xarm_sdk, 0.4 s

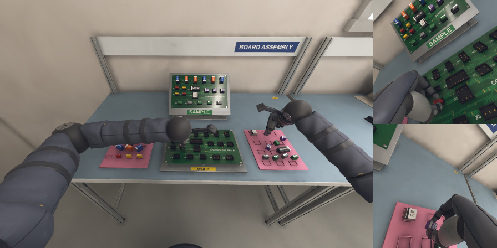R 639 -312 52, 0 0 -100, 96 -28 0, 5, tips 16 32 124, 16 59 125, 7 45 62, -10 43 56, -22 42 51. L 509 76 50, 0 0 -100, -98 -22 0, 1, tips 15 -36 124, 16 -58 126, 6 -45 63, -10 -43 56, -22 -41 51. Base. Camera 133 11 517, 73 10 -67, 13 -99 0
right.set_servo_cartesian([639.2, -311.8, 51.7, -179.8, -0.2, 74.0])
right.set_gripper_position(42)
right.move_thumb(16.1, 32.4, 124.4)
right.move_index(15.8, 59.3, 125.4)
right.move_middle(6.7, 44.9, 62.5)
right.move_ring(-9.9, 43.0, 56.0)
right.move_little(-21.9, 41.7, 50.6)
left.set_servo_cartesian([508.7, 75.5, 49.6, 179.8, 0.1, -77.6])
left.set_gripper_position(7)
left.move_thumb(14.5, -35.8, 123.9)
left.move_index(16.0, -58.1, 125.9)
left.move_middle(6.4, -44.9, 62.6)
left.move_ring(-9.9, -42.6, 55.6)
left.move_little(-21.7, -41.4, 51.0)
base.move(0.0, 0.0, 0.0)

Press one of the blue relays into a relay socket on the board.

right.set_servo_cartesian([614.5, -241.2, 89.3, -179.9, -0.2, 80.2])
right.set_gripper_position(0)
right.move_thumb(16.1, 44.4, 120.4)
right.move_index(17.6, 48.3, 121.4)
right.move_middle(6.7, 45.0, 62.4)
right.move_ring(-10.1, 42.4, 55.8)
right.move_little(-21.5, 41.8, 50.5)
left.set_servo_cartesian([507.6, 86.4, 80.2, 179.8, 0.0, -80.3])
left.set_gripper_position(175)
left.move_thumb(14.9, -21.4, 123.9)
left.move_index(15.0, -72.6, 124.9)
left.move_middle(6.4, -44.4, 67.2)
left.move_ring(-9.8, -40.1, 60.2)
left.move_little(-21.2, -39.4, 55.0)
